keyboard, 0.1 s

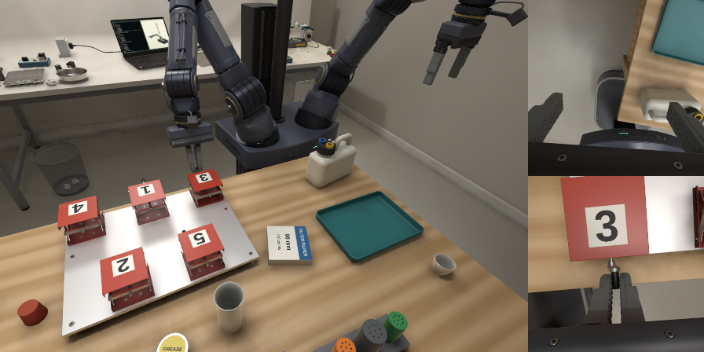R -163 475 625, 12 96 -25, -89 -1 -46, 8. L 463 207 703, 0 100 0, -83 0 -56, 110. Base. Camera 556, 4 62 78, 100 -6 0

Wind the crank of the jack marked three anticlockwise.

R> w1 x1
